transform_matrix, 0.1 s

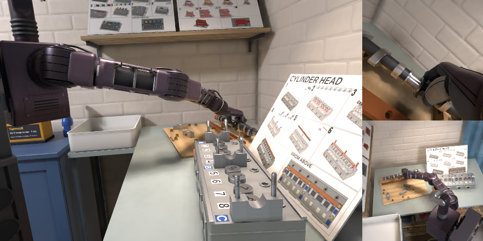R 713 -337 37, 26 -13 -96, 76 -58 28, 4, tips 17 32 103, 19 45 104, 5 52 103, -8 35 47, -18 35 42. Base. Camera -202 -811 294, 74 64 -21, 65 -76 -5
matrix: 0.595 0.762 0.256 0.713 0.802 -0.584 -0.126 -0.337 0.054 0.281 -0.958 0.037; gripper: 0.004; thumb: 0.017 0.032 0.103; index: 0.019 0.045 0.104; middle: 0.005 0.052 0.103; ring: -0.008 0.035 0.047; little: -0.018 0.035 0.042
base: 0.000 0.000 0.000

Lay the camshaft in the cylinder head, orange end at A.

matrix: 0.594 0.784 0.181 0.696 0.801 -0.596 -0.048 -0.323 0.070 0.174 -0.982 0.064; gripper: 0.000; thumb: 0.017 0.064 0.084; index: 0.015 0.028 0.096; middle: 0.005 0.041 0.098; ring: -0.009 0.035 0.047; little: -0.018 0.034 0.043
